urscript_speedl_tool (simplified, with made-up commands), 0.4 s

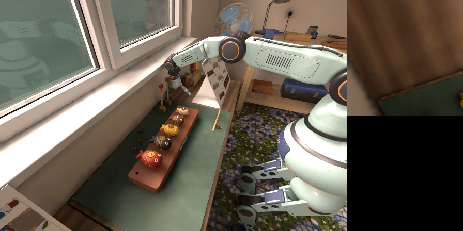R 6 557 929, 5 96 28, 18 27 -95, 142, tips 0 -108 127, 95 55 129, -96 56 129. Base. Camera 592, -1 63 78, 100 1 0

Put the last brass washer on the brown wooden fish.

speedl(in_tool([-0.002, 0.002, 0.016, 0.00, 0.00, 0.00]), a=5)
rq_move(0)
set_thumb([0.000, 0.000, 0.000])
set_index([0.000, 0.000, 0.000])
set_middle([0.000, 0.000, 0.000])
set_base([0.000, 0.000, 0.000])
